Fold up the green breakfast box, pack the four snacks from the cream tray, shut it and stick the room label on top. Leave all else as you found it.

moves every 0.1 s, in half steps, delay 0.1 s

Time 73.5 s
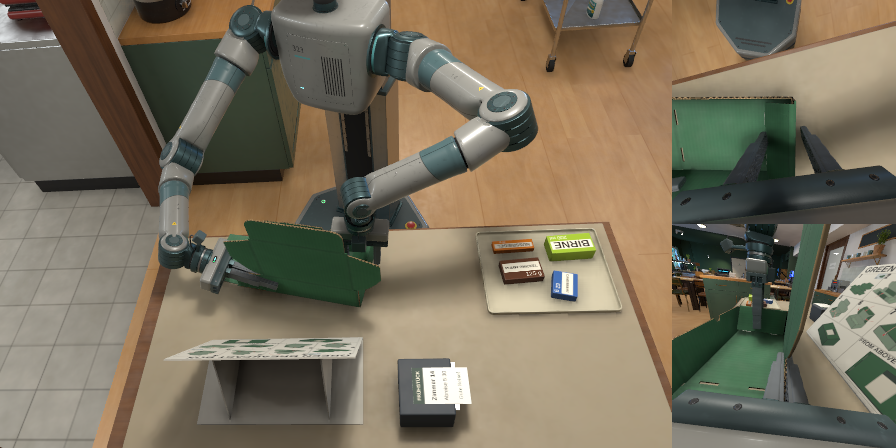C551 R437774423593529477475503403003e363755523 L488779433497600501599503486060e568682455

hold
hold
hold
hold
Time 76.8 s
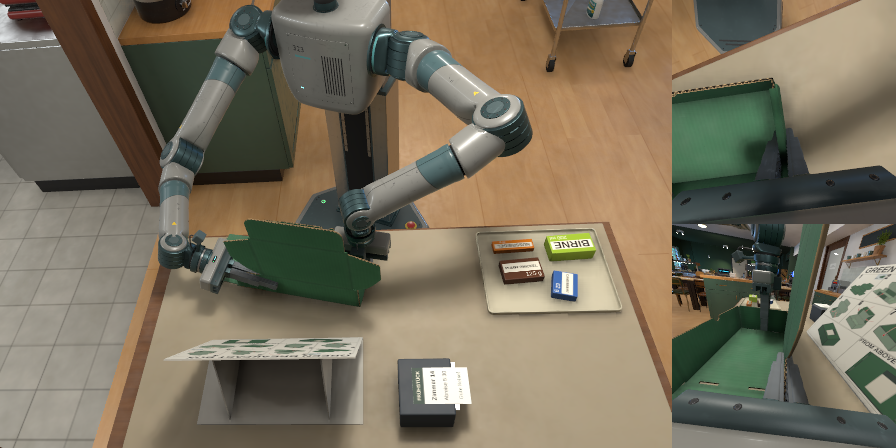C551 R437774423593529478476503403003e363755523 L490782429500600500597500476009e565684453

R498500502500500498500
hold
hold
hold
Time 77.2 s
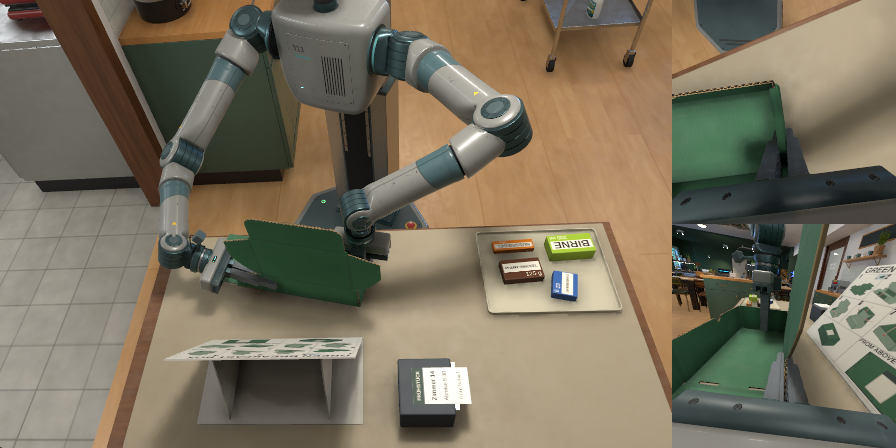C551 R437774423593529478476503403003e363755523 L490783429500600500597500476009e565684453

R498500502500500500511 L494512503500500500490
hold
hold
R498496500
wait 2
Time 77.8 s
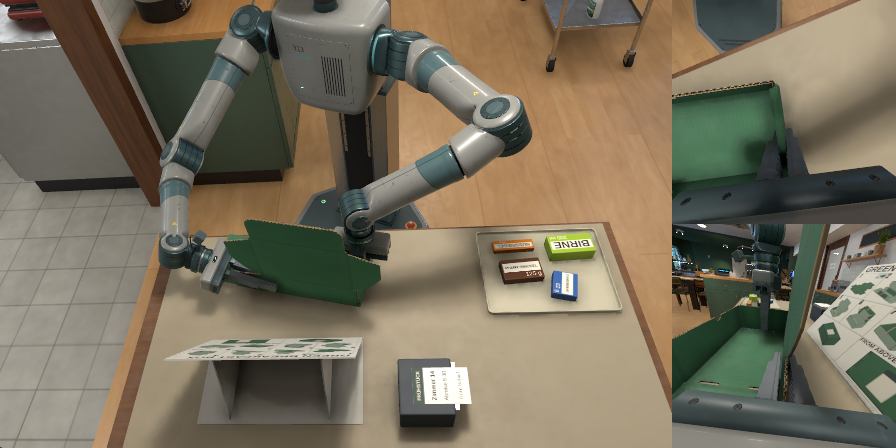C551 R437774423593529478476503403014e363755523 L490783429501600500597499476009e565684453

R484492504500498500500
R445482514
R405470524
R377462530
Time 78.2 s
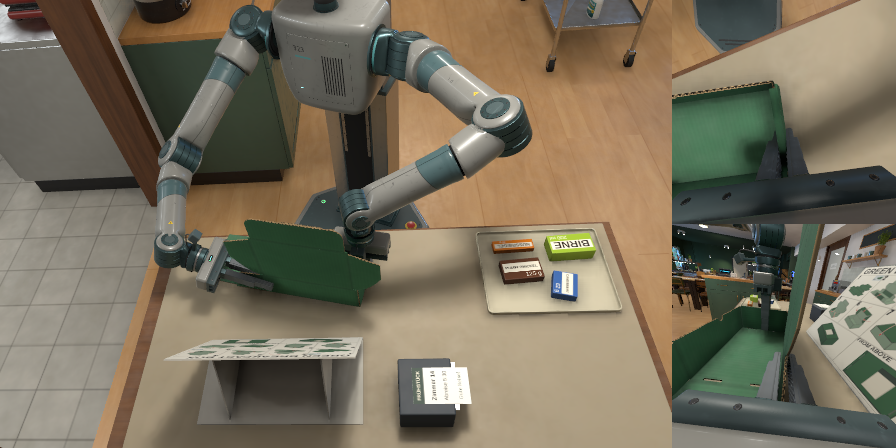C551 R433772424593529478476503403014e362754523 L490783429501600499597499476009e565684453

R369460532500500500500
R370462525500506502500
R384476511501518506500
R417500484502538516500
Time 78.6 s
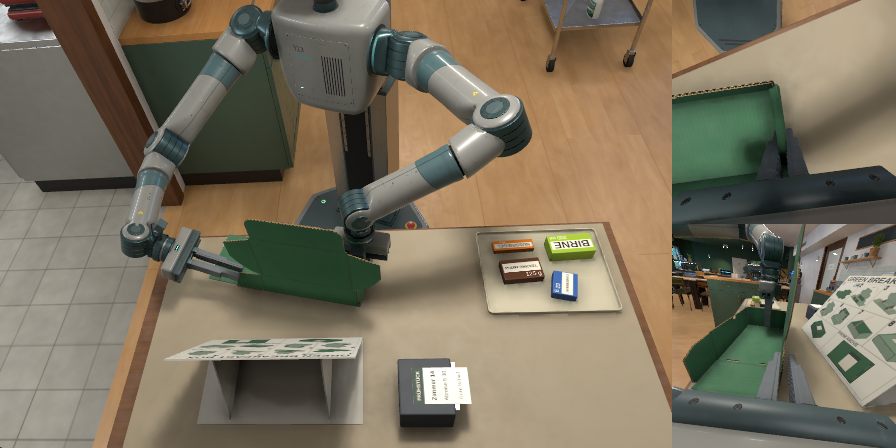C551 R412766428592530476474503403014e352750529 L490783429501600499597499476009e565684453

R460522461503548520500
R515540451503544518500
R549544462502532512500
R557540491
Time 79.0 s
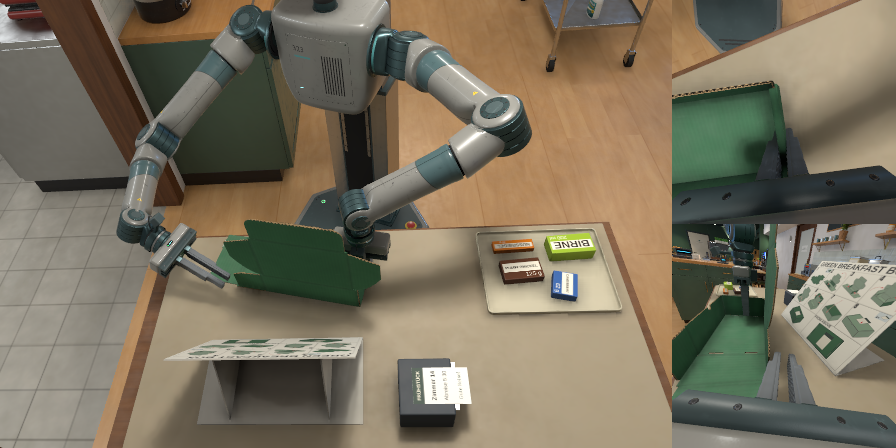C551 R407770423581539457453501412014e344750536 L490783429501600499597499476009e565684453

R551528531
R543518570
R548508590
R570502587
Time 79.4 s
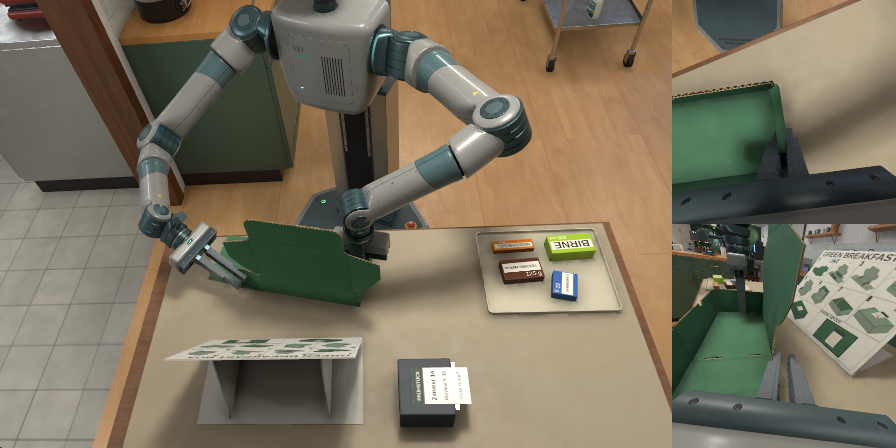C551 R415775428578541452448500415013e343753541 L490783429500600499597499476009e565684453

R593502565
R610498530
R612500491
R600498451 L500512502
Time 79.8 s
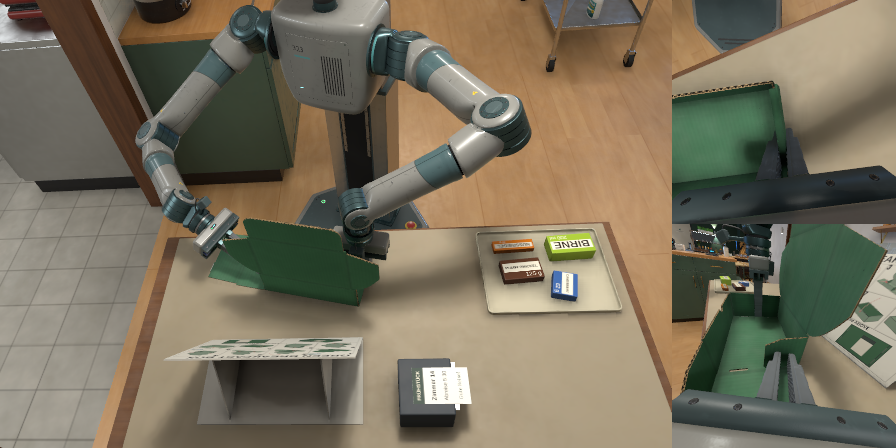C551 R429775437578541452448500415013e340755546 L490783429500600499597499475009e565684453

R577498432
R548498444
R515498482
R480498531
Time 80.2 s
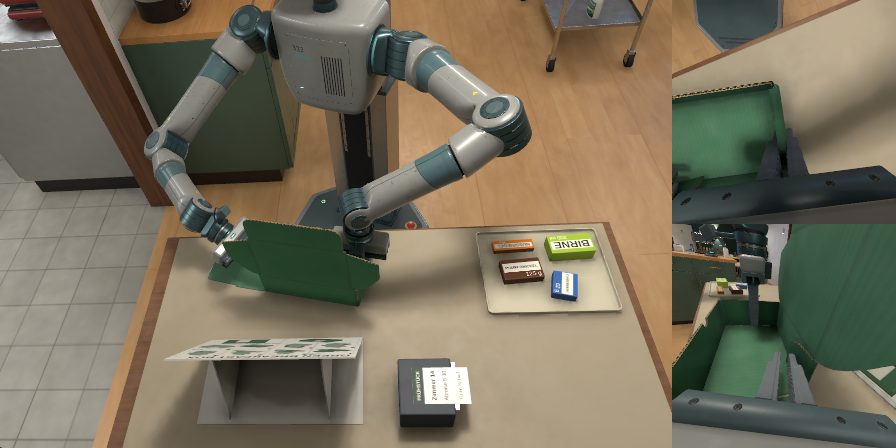C551 R441775428578541453449500414013e349755536 L489783429500600499597500477009e565684453

R451498568498496500500
R422496584498486500500
R406494591500470500500 L501512504504500499500
R401490596500456500500
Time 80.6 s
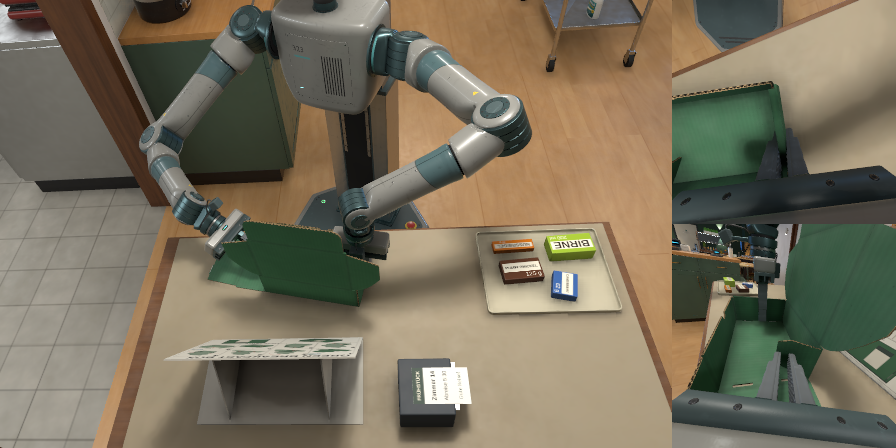C551 R433775438580541456452500413014e343756542 L489783429500600498597500476009e565684453

R407488607500450498500
R423490623500452498500
R443492632500458498500
R467496634500462500500
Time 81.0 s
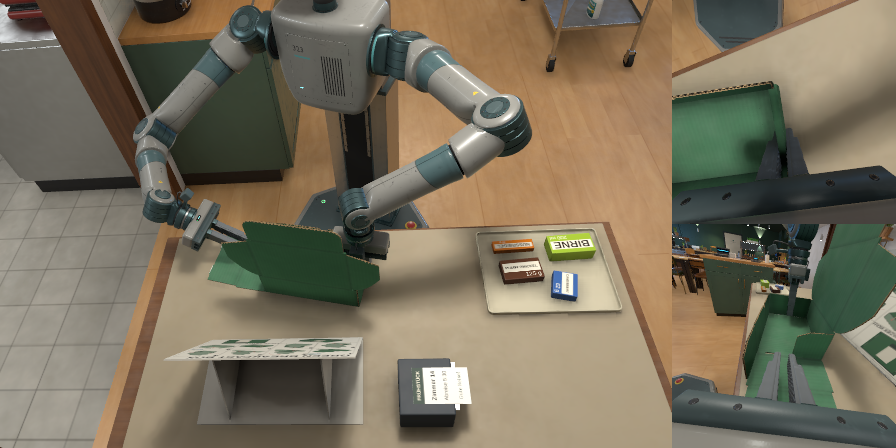C551 R420774452587541474472500404014e337755550 L489783429500600498597500476009e566684453

R502500621500468500500e474496544
R548506592500474500500
R571508554502480500500
R558508512502484500500
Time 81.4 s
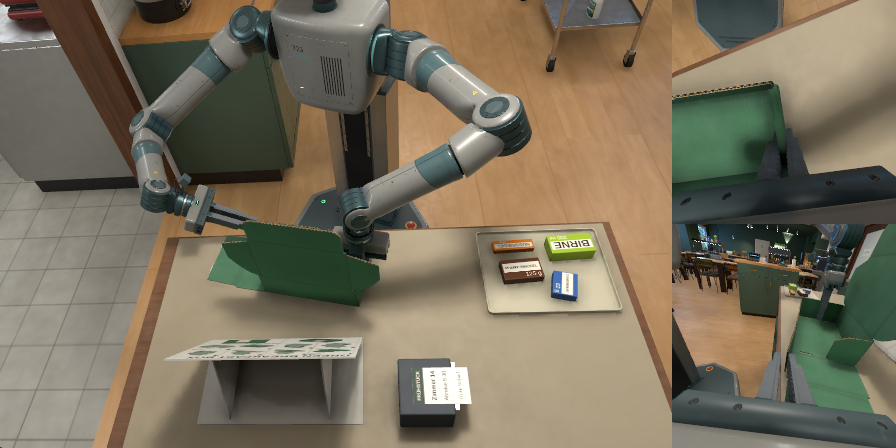C551 R420774472591541491490499400014e332755559 L489783429500600498597500476009e565684453

R530506469
R504502431
R508502404
R527500397
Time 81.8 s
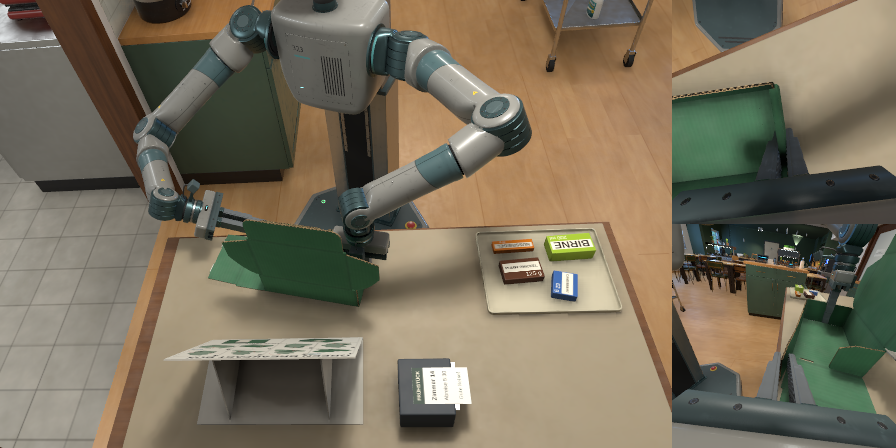C551 R425775468591541496496500400014e336756552 L489783429500600498597500476009e565684453

R555498407
R584498429
R611498455498502500500
R632498490
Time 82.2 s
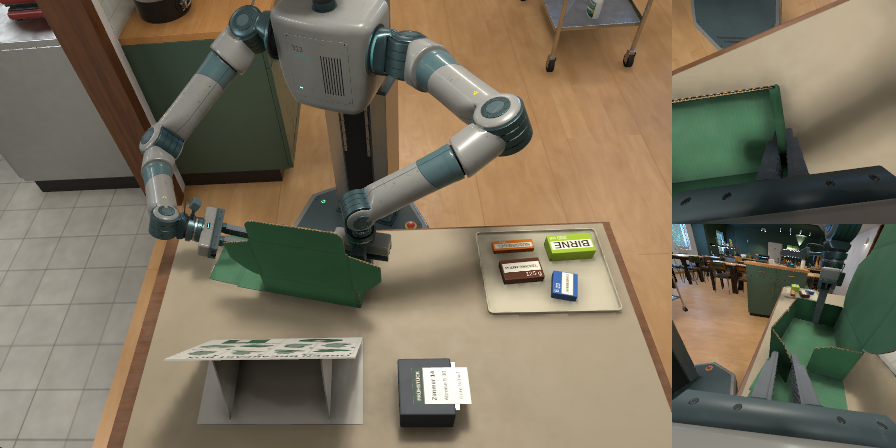C551 R430775455591541500500501400024e345754538 L491783428500600498597499475009e566684454

R631498511
R599498514
R553498490
R502500459
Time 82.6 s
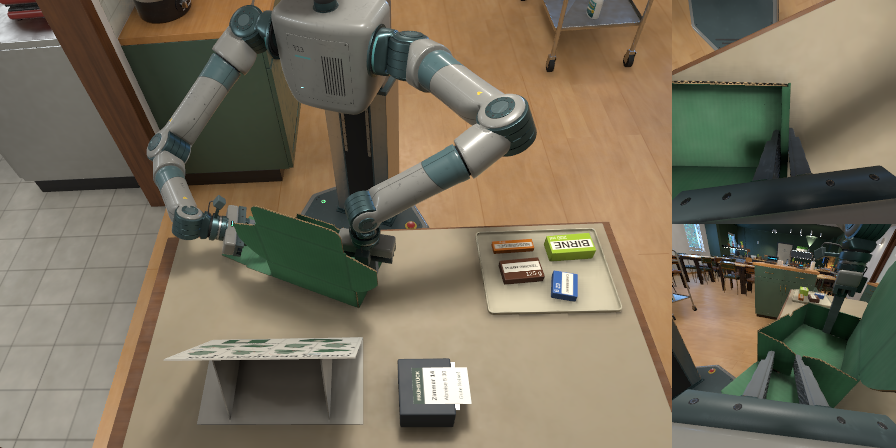C551 R444775458591541505506501400035e351756533 L493783427499600499596500473013e568685454

R461498443498524500500
R427496442498530502500
R410492453499536506500
R398490469500544512500
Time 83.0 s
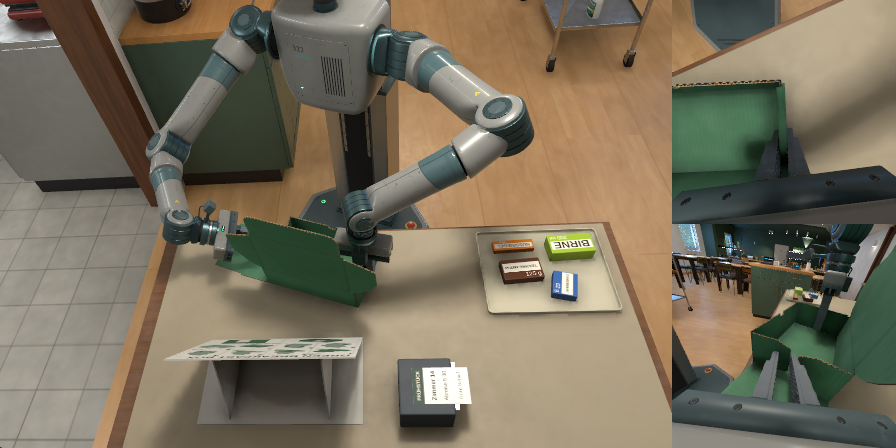C551 R438774452591541501501500400014e351754532 L490783428500600499597500474010e567684454

R379482486500542514500
R374472498499534518500
R376468506497522521500e431444553
R381466518495510523500
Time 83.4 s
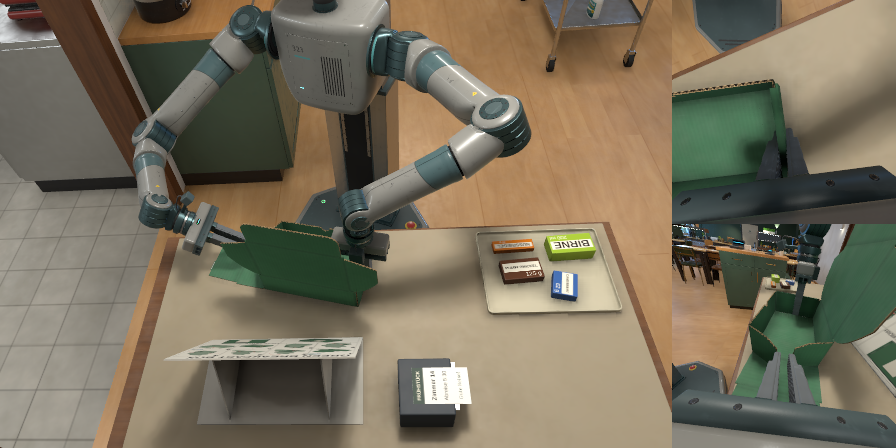C551 R419771450586548483481499402014e340750542 L489783429500600499597500475009e565684453

R396470522495502523500
R430478518
hold
hold
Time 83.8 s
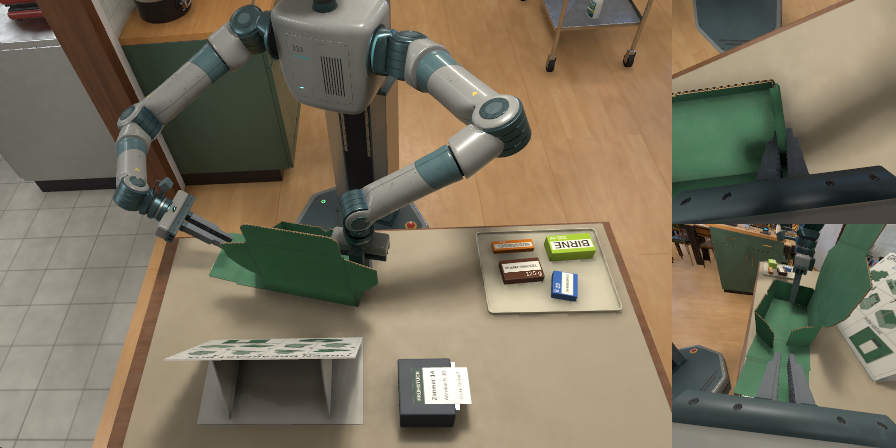C551 R404767452580557479479494402014e332741548 L489783429500600499597500475009e565684453

hold
hold
hold
hold
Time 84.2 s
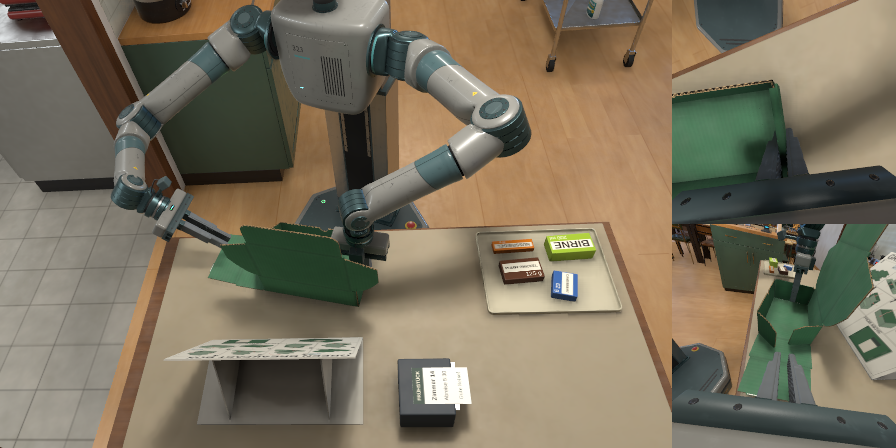C551 R403767452579557480479494402014e331741548 L489783429500600499597500476009e565684453

R500500500
hold
hold
R500500500
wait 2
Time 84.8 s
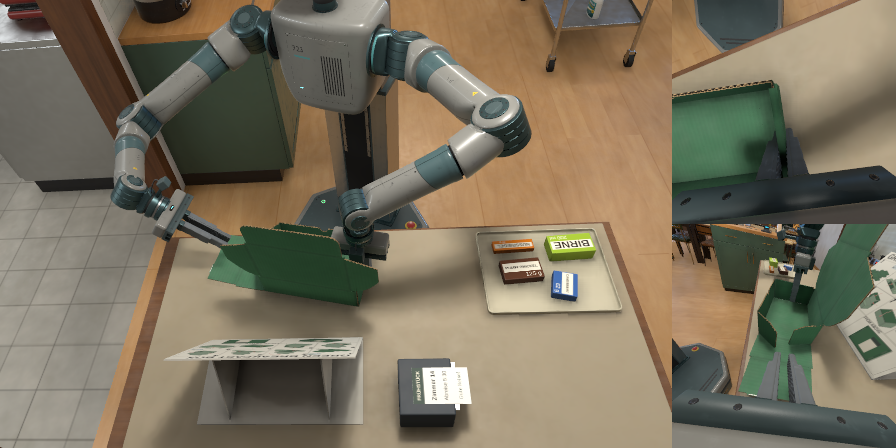C551 R403767452579557480479494402014e331741548 L489783429500600499597500476009e565684453

R463500510497496507486 L502510502503500506500
R426502519492492513500 L502508502504500512500
R397510527490490518500 L504506501507500517500
R397522529490490518500 L502504502507500519500
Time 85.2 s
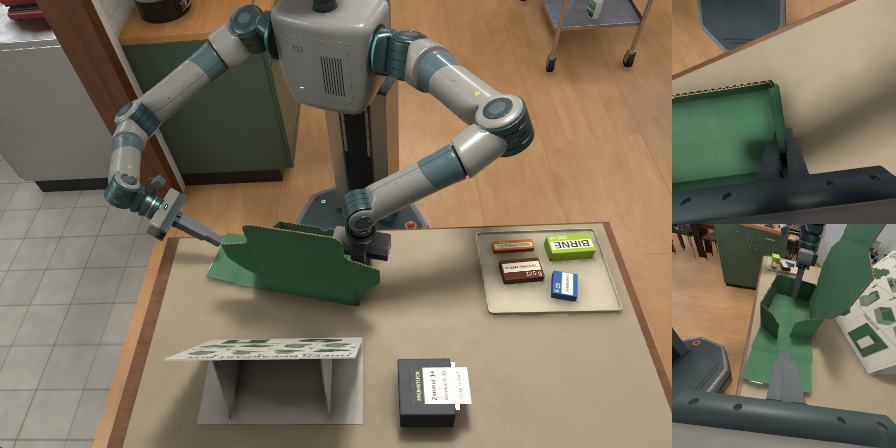C551 R399767453578559480481492402000e330740549 L489783429497600500597503476009e567685454

R430552520494492511500 L502504502507500519500
R469576509 L502502502507498517500
R516572498
R545548489
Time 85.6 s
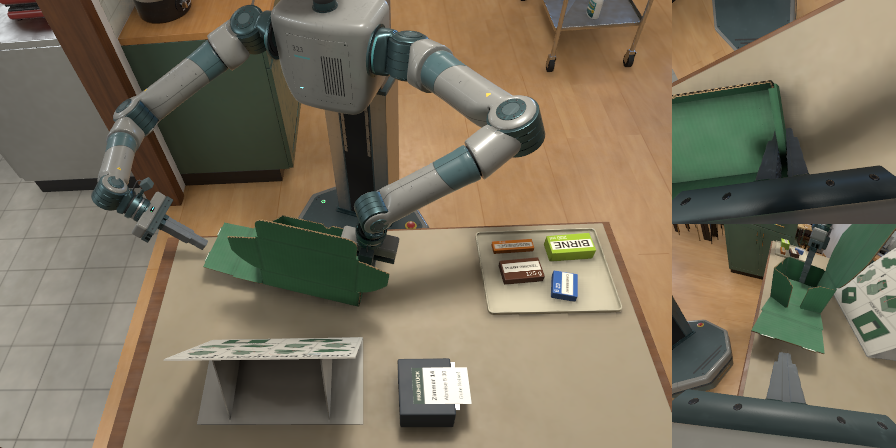C551 R386774457575563481486487402000e328740554 L490783429487599502596513476009e574688456

R565524486
R569506486496498503500
R564470484481484507500 L502504502502500498500
R559434487463468512500 L500504502501500494500
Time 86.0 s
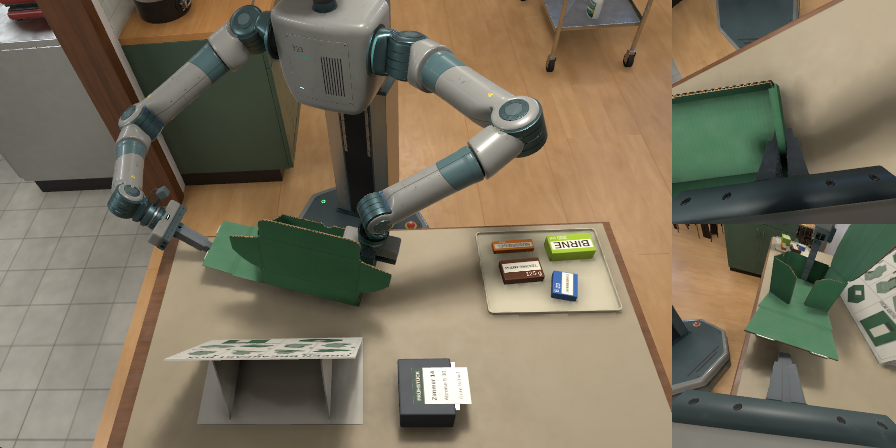C551 R394780455575564481487486402000e331744551 L490783429484599503596516476009e575689457

R555410488447456514500 L500504502501500490500
R555408488442450515500 L500506502498500488500
R563416487442448515500 L501506504498498488500
R569424486440448515500 L501508504498498488500
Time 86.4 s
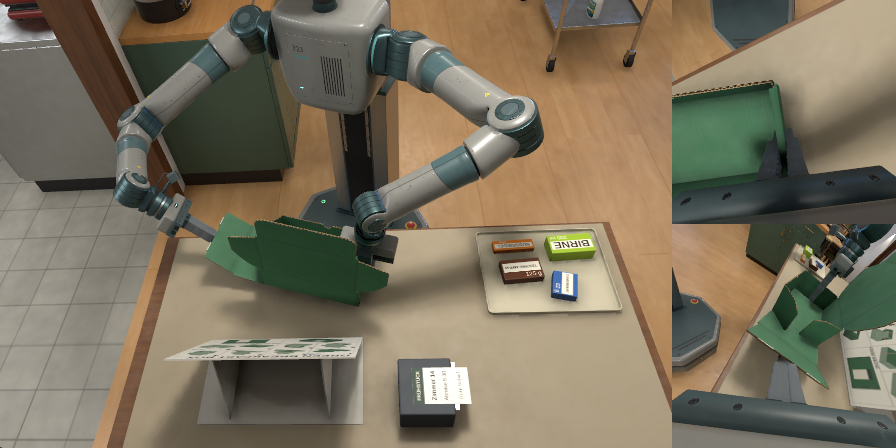C551 R403769452574564481508463407000e332741546 L490783429488599502596512476009e573688456

R577434485440448515500 L503508504498498484500
R579442484439448513500e531488451 L503508504497498478500
R580456482440448515500e535490448 L502510502497498478500
R582468480440448515500 L502510502497498482500
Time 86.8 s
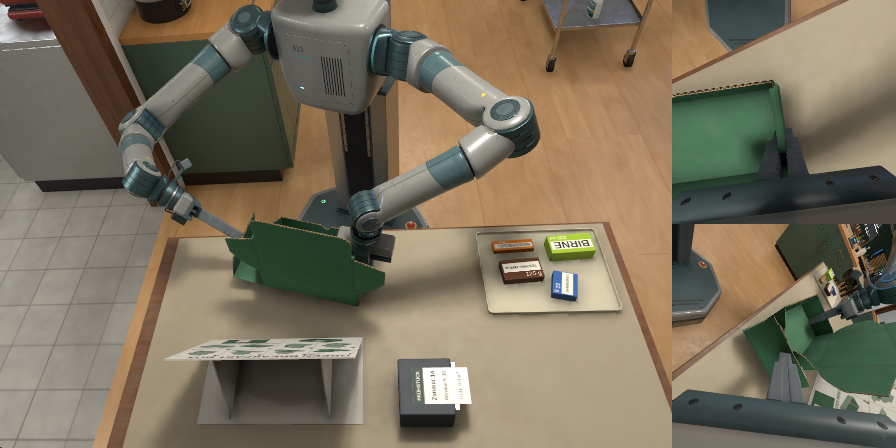C551 R416757449574565481540435435000e336738539 L489783429494600500597506475009e571687455

R586476479440448515500
R582486480444450514500
R559492487459464510500
R531496493
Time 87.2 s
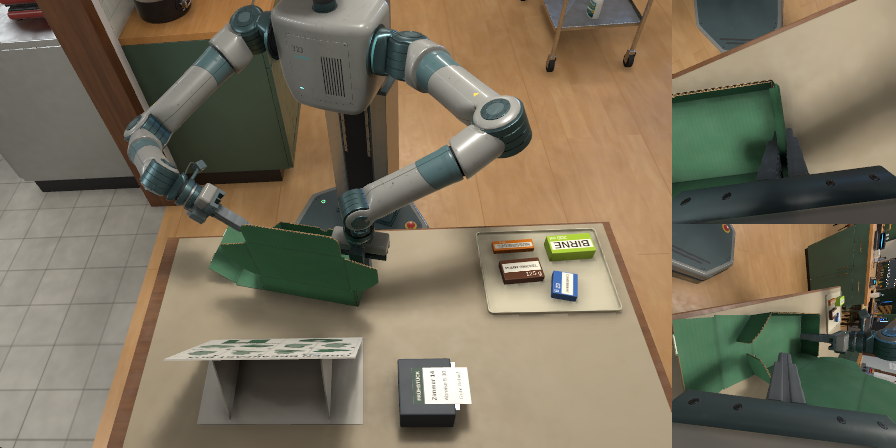C551 R429754446574564481559424473000e342738531 L489783429499600499597500476009e566685453

R512498498
hold
hold
hold
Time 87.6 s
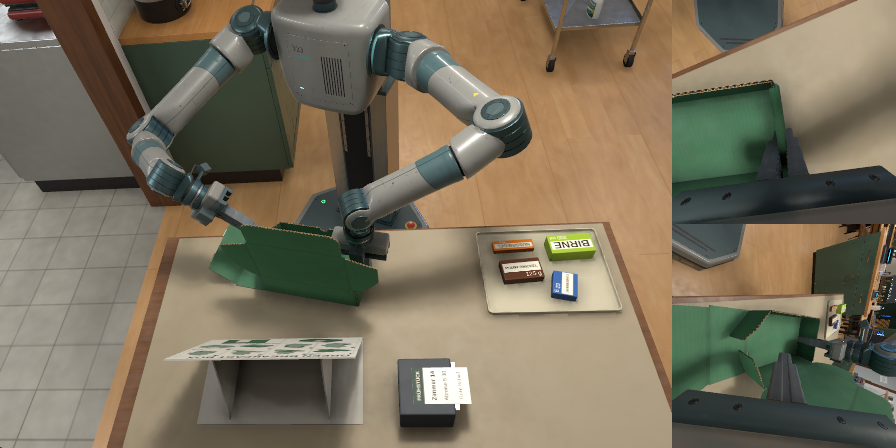C551 R431754445574564481561423481000e345738529 L489783429499600499597500476009e566685453

R492502513519510493500
R484502527539522488500
R477504538554532482500
R476504540560534481500
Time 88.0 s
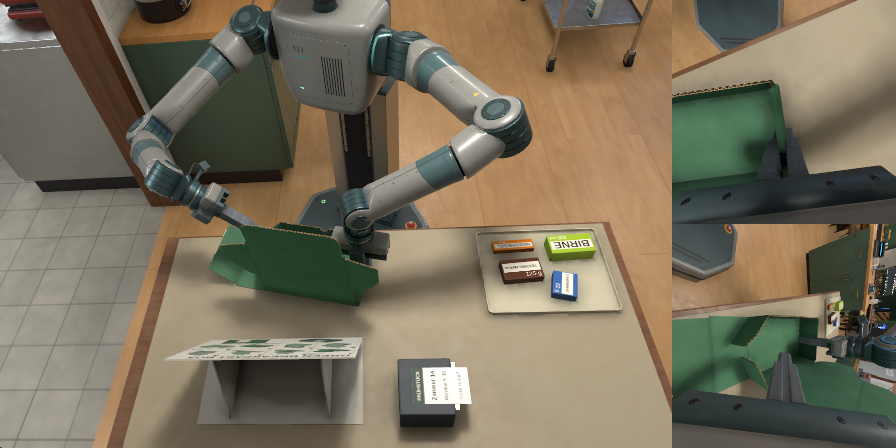C551 R431754447575564483558424472000e344738530 L489783429499600499597500476009e566685453

R478504542562536481500
R476504540562534481500
R478504542562534481500
R476504542562534479500
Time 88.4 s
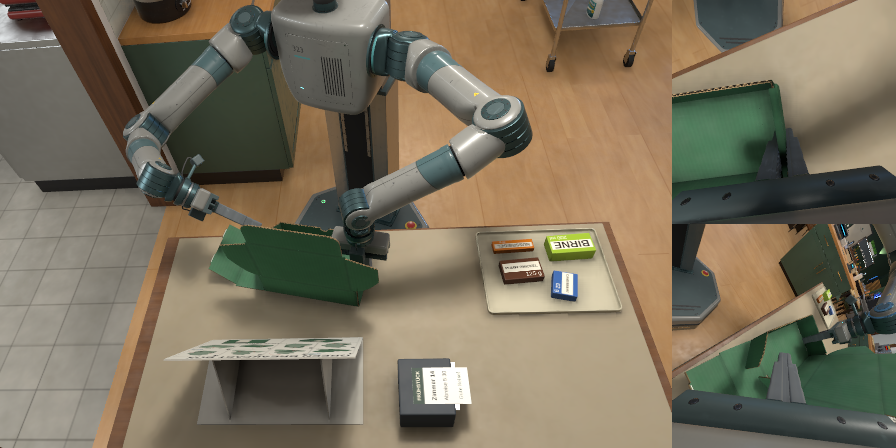C551 R426755454579560489539436434000e340739535 L489783429499600499597500476009e566685454

R478504540564536478500
R478508540564536480500
R484520539564534480500
R491536538562532483500
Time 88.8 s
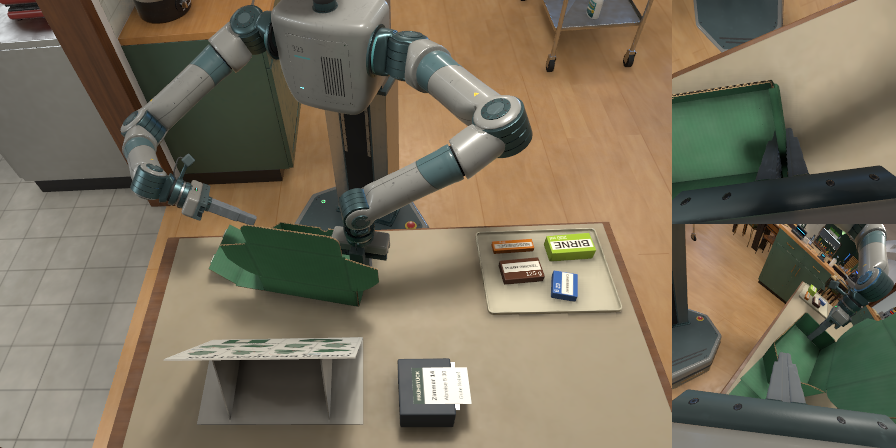C551 R422756460584554493517461410000e336741541 L489783429499600499597500476009e566685454

R503560532554528484500
R513574522547522489500e503534522
R519578503537516490500e515532504
R522566483529512494500e526526482
